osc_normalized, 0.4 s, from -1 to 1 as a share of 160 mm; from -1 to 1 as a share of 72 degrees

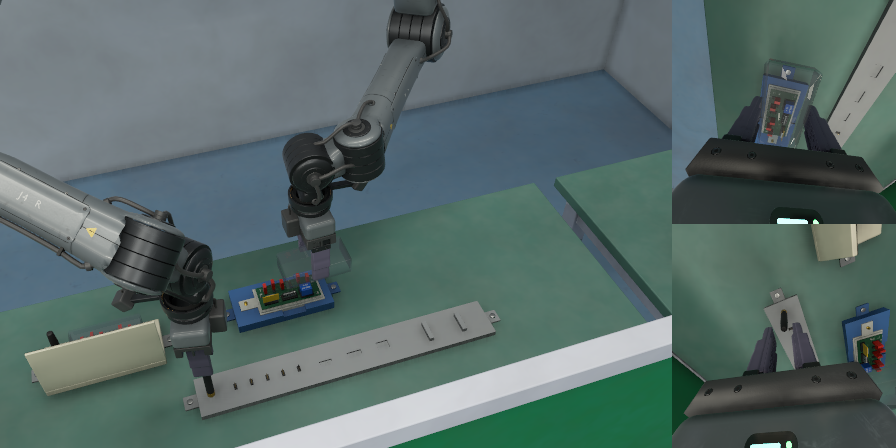R 369 -165 106, 0 0 -100, -98 20 0, 25. L 219 51 95, 0 0 -100, 100 4 0, 59. Base. Camera 999 -158 969, -68 22 -70, 31 95 -1

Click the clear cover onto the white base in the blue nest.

[0.000, 0.000, 0.000, 0.000, 0.000, 0.000, 0.46, 0.001, -0.266, -0.079, 0.000, -0.001, -0.030, -0.17, 0.000, 0.000, 0.000]
